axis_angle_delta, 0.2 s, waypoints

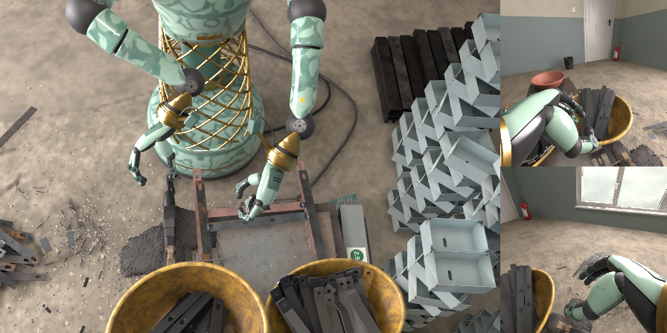R 493 -153 320, 65 6 -76, -5 -99 -12, 44, tips 13 11 104, 18 68 105, 4 67 105. L 566 -1 302, -3 -67 -74, -100 4 0, 9, tips 14 -24 90, 15 -54 92, 5 -37 62. Camera 957 -97 1184, -47 13 -87, 17 98 6

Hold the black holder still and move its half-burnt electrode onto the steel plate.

right position: 0.0 0.0 -2.0; gripper: 4.4; thumb: 0.0 0.0 -0.1; index: 0.0 0.0 0.0; middle: 0.0 0.0 0.0
left position: 0.0 0.0 -2.0; rotation: -0.03 0.75 0.66 0.1; gripper: 0.8; thumb: 0.0 0.0 0.0; index: 0.0 0.0 0.0; middle: 0.0 0.0 0.0
